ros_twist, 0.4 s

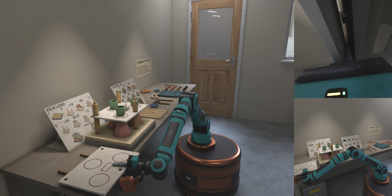R 712 837 31, 98 -21 -4, -4 0 -100, 10. Base. Camera 532 1760 648, 1 -96 -27, -100 0 -3

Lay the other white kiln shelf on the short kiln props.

twist: {linear: {x: 0.005, y: -0.040, z: 0.174}, angular: {x: -0.01, y: -0.02, z: 0.00}}
gripper: {position: 0.000}
cmd_vel: {linear: {x: 0.000, y: 0.000}, angular: {z: 0.000}}
